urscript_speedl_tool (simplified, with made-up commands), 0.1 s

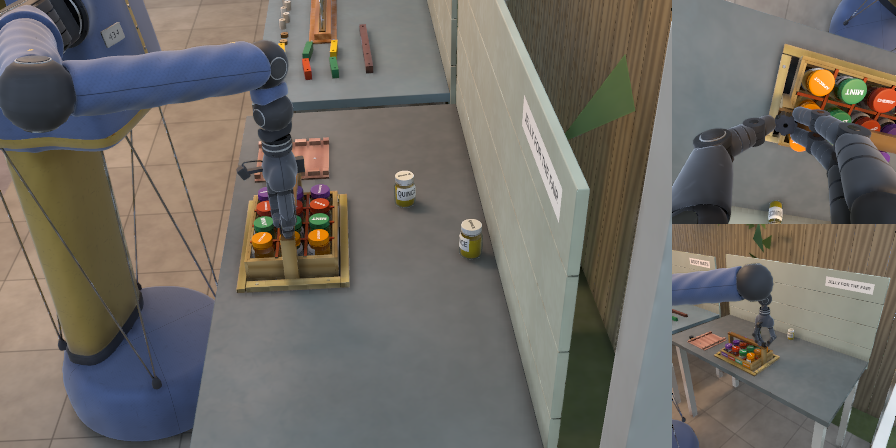R -171 1025 1470, 0 100 0, -19 0 98, 20, tips 0 -22 176, 15 20 178, -15 20 178. Base. Camera 1185, -4 58 82, 100 6 0

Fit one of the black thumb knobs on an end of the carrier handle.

speedl(in_tool([0.004, 0.002, 0.003, -0.01, 0.00, 1.81]), a=5)
rq_move(246)
set_thumb([0.000, 0.000, 0.000])
set_index([0.000, 0.000, 0.000])
set_middle([0.000, 0.000, 0.000])
set_base([0.000, 0.000, 0.00])
